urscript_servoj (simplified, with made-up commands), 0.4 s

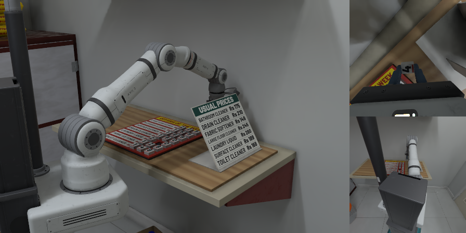R joints -22 55 61 0 64 39, 714 257 941, 1 0 -100, -30 -95 0, 33. Torso joints 527. Base. Camera -151 -1084 1501, 42 85 -31, 90 -44 -1
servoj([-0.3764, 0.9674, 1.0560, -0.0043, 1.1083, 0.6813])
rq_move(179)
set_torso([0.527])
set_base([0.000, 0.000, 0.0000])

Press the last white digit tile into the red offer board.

servoj([-0.4454, 0.7540, 1.4418, -0.0024, 0.9413, 1.0517])
rq_move(200)
set_base([0.000, 0.000, 0.0001])
